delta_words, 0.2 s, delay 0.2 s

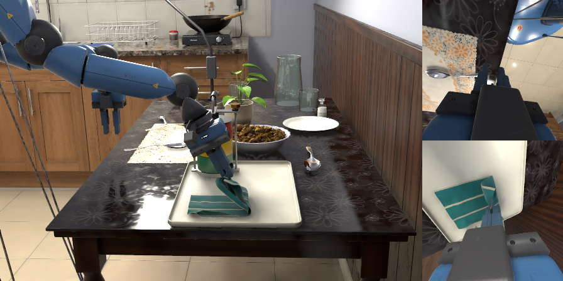R 24 434 1148, 44 90 -3, 90 -44 -6, 3. L -320 432 1545, 0 100 0, -100 0 8, 24. Base. Camera 525, -1 29 96, 100 3 0

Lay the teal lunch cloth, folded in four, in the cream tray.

R left 40 down 30 away 4 tipright 8 close 2 L right 0 B500500500
